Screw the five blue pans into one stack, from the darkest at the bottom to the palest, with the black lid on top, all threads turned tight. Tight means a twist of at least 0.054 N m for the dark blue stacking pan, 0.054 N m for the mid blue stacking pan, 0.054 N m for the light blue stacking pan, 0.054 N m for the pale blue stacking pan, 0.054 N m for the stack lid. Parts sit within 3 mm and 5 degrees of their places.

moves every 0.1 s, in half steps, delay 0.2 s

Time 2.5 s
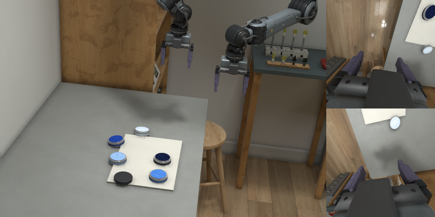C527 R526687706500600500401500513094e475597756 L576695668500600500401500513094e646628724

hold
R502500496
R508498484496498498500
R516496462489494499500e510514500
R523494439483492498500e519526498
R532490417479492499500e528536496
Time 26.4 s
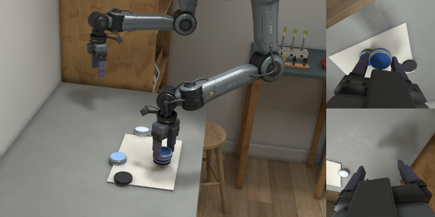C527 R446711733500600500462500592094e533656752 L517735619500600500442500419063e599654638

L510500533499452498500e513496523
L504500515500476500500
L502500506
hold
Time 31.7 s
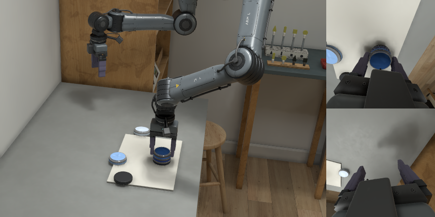C527 R446711732500600500462500592094e533656752 L516744631500600500599500486063e570638591

hold
L503504500500502500510
L503502500500502500519
hold
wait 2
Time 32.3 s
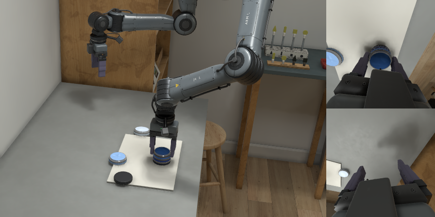C527 R446711733500600500462500592094e533656752 L516744631500600500598500482063e570637590

L500498500
L500492500
L500484500498494501500
L497472500498472501500
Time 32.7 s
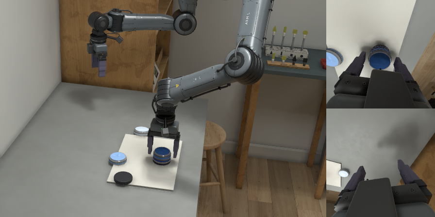C527 R446710733500600500462500592094e533656752 L516744631500600500598500481082e570637590

L494464499500446500500
L482462499500424500500
L464466500500410500500
L452478500501402502500
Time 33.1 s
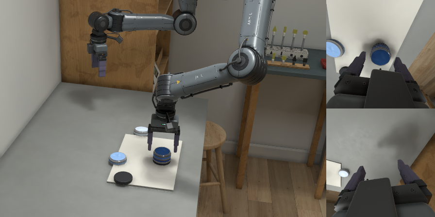C527 R446711733500600500462500592094e533656752 L516738631500600499600500503082e573638590

L445490497500400500500
L444498496500402500500
L440502498500402500500
L442508497500400500500
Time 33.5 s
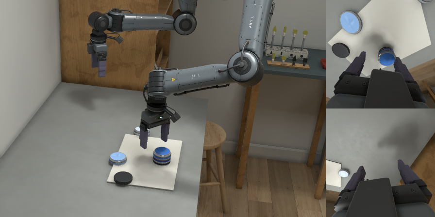C527 R446711733500600500462500592094e533656752 L506733630500600500573500569082e572643598

L443510499500400500500
L445512497500402500500
L445512497498402501500
L446512496498402501500
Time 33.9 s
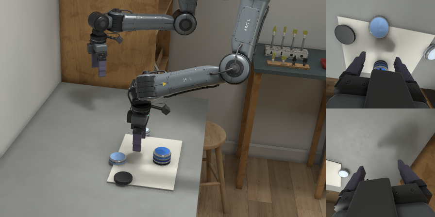C527 R446711733500600500462500592094e533656752 L493735630500600500505500600082e566648610

L452514497500406503500
L459512496500416503500e481504530
L468508497498428501500e483502524
L478504497498450501500e489502516
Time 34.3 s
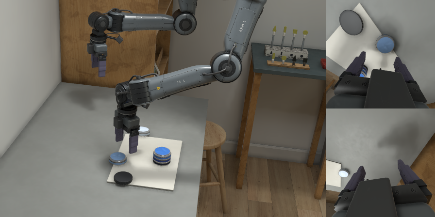C527 R446710733500600500462500592094e533656752 L482738629500600500436500577082e561651621

L489502499498472501500
L496502498498488501500
hold
hold
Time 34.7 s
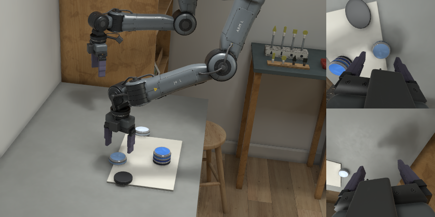C527 R446711733500600500462500592094e533656752 L477739629500600500411500545082e558651625

hold
L500508500
L499518498
L498526497502500499500
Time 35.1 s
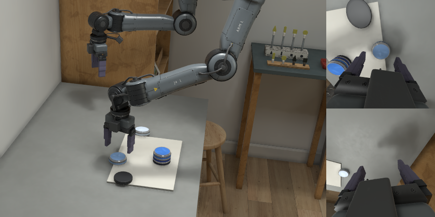C527 R446711733500600500462500592094e533656752 L477739629500600499410500544082e558651625

L496532498
L497534500
L500532497
L500524497
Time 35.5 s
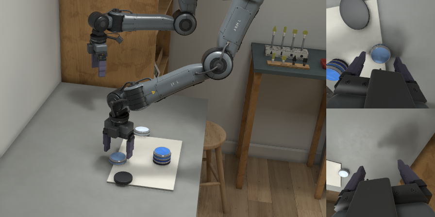C527 R446711733500600500462500592094e533656752 L476746628500600500410500544082e554650624

L499516498501500502470
hold
L500502500
hold
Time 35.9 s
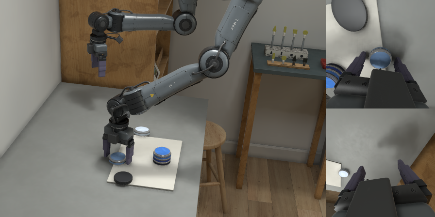C527 R446711733500600500462500592094e533656752 L476751628500600501410499544082e552649625

hold
hold
L500498500
L500486500500494500500
L503470500500484500500
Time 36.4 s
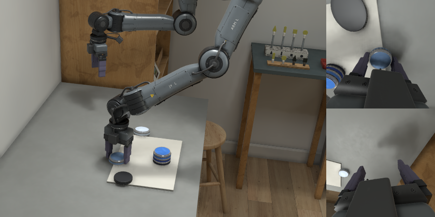C527 R446711733500600500462500592094e533656752 L476751628500600501410499544063e551649625

L517452502500456500500
L537440502500428500500
L564444501500412497500
L582456502500406497500
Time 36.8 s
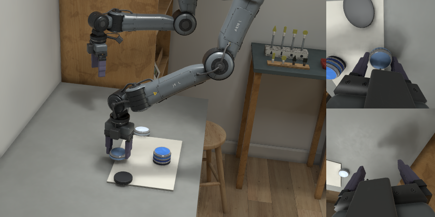C527 R446710733500600500462500592094e533656752 L477744628499600501404499528063e558651626

L592466504499404498500
L595474505499402498500
L593482506500402500500
L591488506500404500500
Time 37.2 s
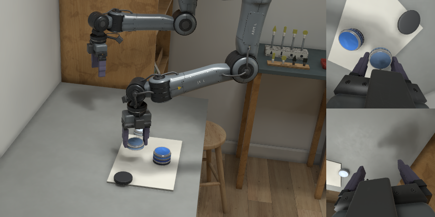C527 R446711733500600500462500592094e533656752 L494734629500600501408500460063e580656638

L581494503499410498500e575486525
L565498502499420498500e557486521
L544500501500442500500
L527500502500464500500
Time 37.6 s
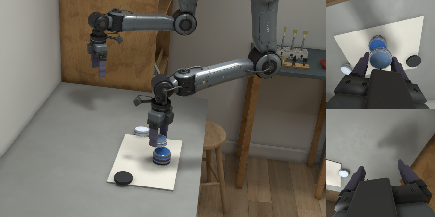C527 R446711733500600500462500592094e533656752 L513730630500600501458500409063e600654647

L513500500499484498500
hold
hold
hold
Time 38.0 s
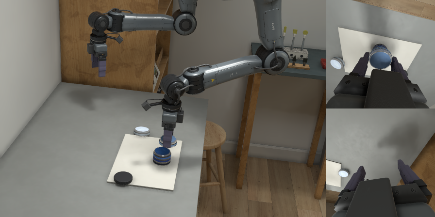C527 R446711733500600500462500592094e533656752 L520730630500600500489500401063e606652650

L491506502
L484514502
L480522503
L482526504e473504514
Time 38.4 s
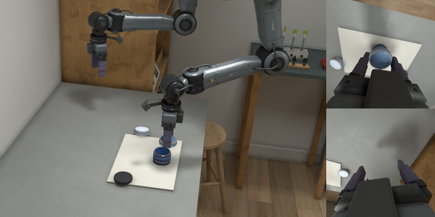C527 R446711733500600500462500592094e533656752 L520731630500600500488500401063e605653649

L487526503e475504517
L492524503e486502508
L499520498500500500500e494502502
L500516497e495500504
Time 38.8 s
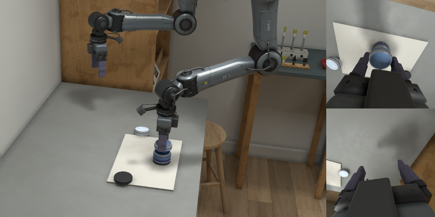C527 R446710733500600500462500592094e533656752 L516736631500600500488500401063e599654651

L500512500e497500502
L498508501
L500504500
hold
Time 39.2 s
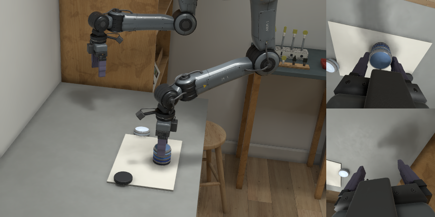C527 R446710733500600500462500592094e533656752 L516740631500600500488500401063e598654652

hold
L500504500500512500500
L500504500500536500500
L500506500501560502500
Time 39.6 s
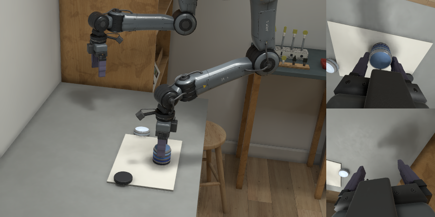C527 R446711733500600500462500592094e533656752 L516740631500600500487500401063e598654652

L500506500501578502500
L500504497500588500500
L500506497500592500500
L500506497500594500500
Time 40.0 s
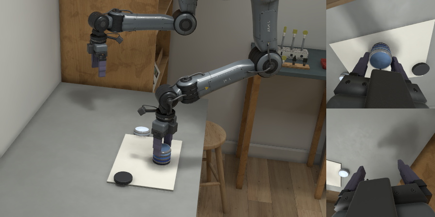C527 R446711733500600500462500592094e533656752 L516741631499600501442500418063e599654648

L500506497498594501500
L500504497498594501500
L499504498498594501500
L499504498498594501500
